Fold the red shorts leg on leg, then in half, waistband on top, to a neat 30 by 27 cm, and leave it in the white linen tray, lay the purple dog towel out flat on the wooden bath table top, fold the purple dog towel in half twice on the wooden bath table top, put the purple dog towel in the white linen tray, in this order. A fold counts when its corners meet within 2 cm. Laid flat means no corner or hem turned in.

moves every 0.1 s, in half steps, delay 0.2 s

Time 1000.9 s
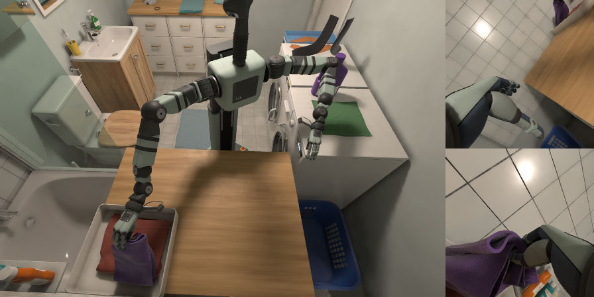C555 R414699287480570431481428433007t513528605i517548607m503548606r489540603e435642394 L608717398488590459526543586080t512510603i518411604m503411606r490410602e644664503

R500496504
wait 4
R501498506498500497500
R501498513495502496500
R500498521494502494500
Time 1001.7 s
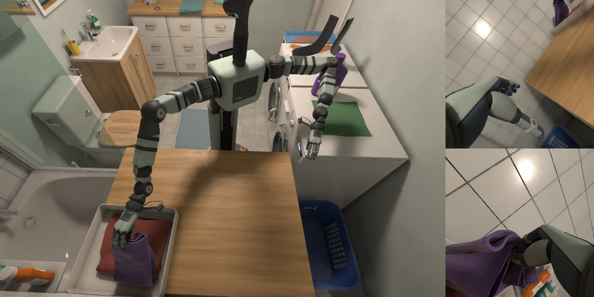C555 R414699287480570432480429433007t513528605i517548607m503548606r489540603e435641394 L608717398488590459526543586080t512510603i518411604m503411606r490410602e644664503

R501498525494502490500
R503502529493502488500
R504502530492504486500
R504502530492504486500
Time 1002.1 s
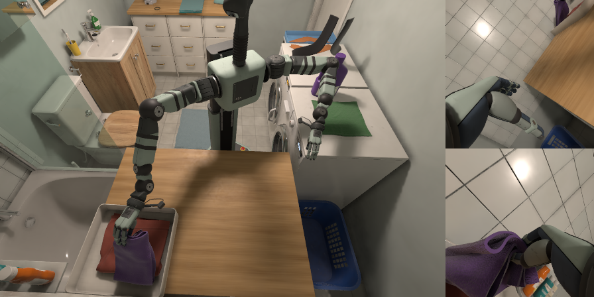C555 R414699291483568429474427436007t513528605i517548607m503548606r489540603e432640397 L608717398488590459526543586080t512510603i518411604m503411606r490410602e644664503

R503504529492504486500
R503506526492504486500
R503506526492504486500
R504504523492504486500
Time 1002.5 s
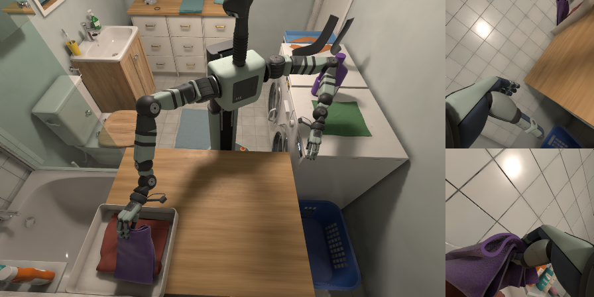C555 R415701297488566425465427441007t512528605i517547607m503548606r489540603e429640399 L608717398488590459526543586080t512510603i518411604m503411606r490410602e644664503

R504506523492504486500
R504508523489504485500
R503510521489504485500
R505512520492504486500
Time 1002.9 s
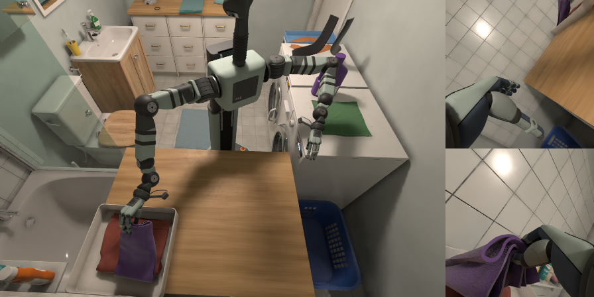C555 R416702301493562422455428447007t512528605i517547607m503548606r489540603e426641401 L608717398488590459526543586080t512510603i518411604m503411606r490410602e644664503

R506512518492504486500
R506512518493504488500
R504508514492504491500
R502506511493502492500
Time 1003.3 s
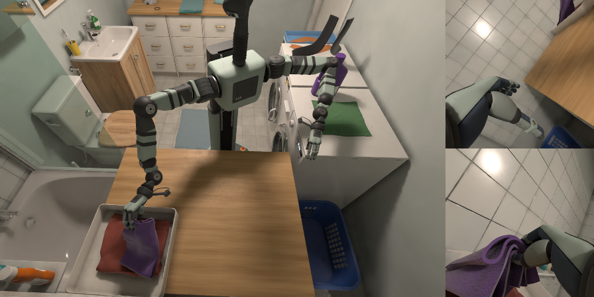C555 R417705305496558418447430452007t512528605i517547607m503548606r489540603e425644402 L608717398488590459526543586080t512510603i518411604m503411606r490410602e644664503

R502504508497502495500
R503500505
R502498503499500498500
hold
